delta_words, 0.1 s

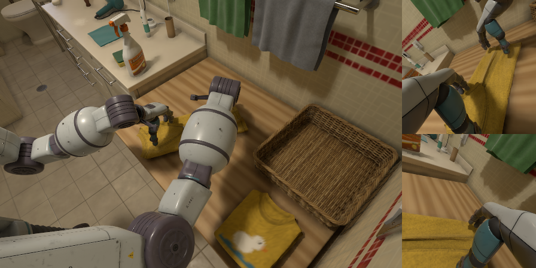R 38 712 651, 0 100 1, 18 -1 98, 100, tips 21 -2 153, 29 118 155, 6 118 154. L -202 718 575, 0 100 1, -37 1 -93, 96, tips 21 1 153, 30 -116 155, 6 -116 155. Base. Camera 771, -5 79 61, 100 7 0

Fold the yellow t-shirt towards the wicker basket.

R left 10 up 19 near 14 tipnear 1 cw 2 close 9t500505500i501497500m500497500 L left 4 up 10 away 5 cw 3 close 9t500496500i500504500m500503500 B500500500
